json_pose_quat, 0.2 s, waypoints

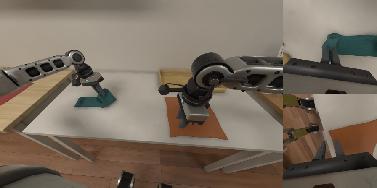R 332 -80 137, 0 0 -100, 99 16 0, 28. L 445 329 83, 0 -32 -95, 4 95 -32, 7. Base. Camera 120 19 450, 70 17 -69, 23 -97 0
{"right": {"position": [0.332, -0.080, 0.137], "rotation": [0.001, 0.647, 0.762, 0.001], "gripper": 0.028}, "left": {"position": [0.445, 0.329, 0.083], "rotation": [0.002, 0.021, 0.987, -0.160], "gripper": 0.007}, "base": [0.000, 0.000, 0.000]}

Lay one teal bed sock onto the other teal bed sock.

{"right": {"position": [0.333, -0.080, 0.137]}, "left": {"position": [0.443, 0.344, 0.069], "rotation": [0.016, -0.039, 0.977, -0.208]}}
